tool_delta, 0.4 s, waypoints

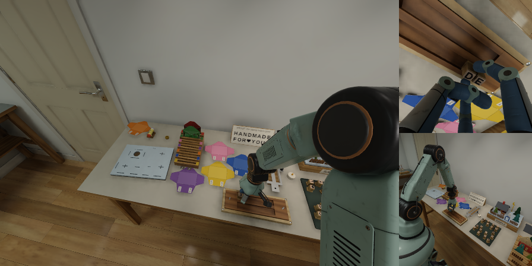R 213 684 293, 2 100 -1, -99 2 13, 33, tips 0 29 102, 19 12 147, -19 11 147. Base. Head 11 44. Camera 737, 0 70 71, 100 0 0

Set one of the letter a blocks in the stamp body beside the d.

R500499493500500500501t500500500i500500500m500500500 B500500500
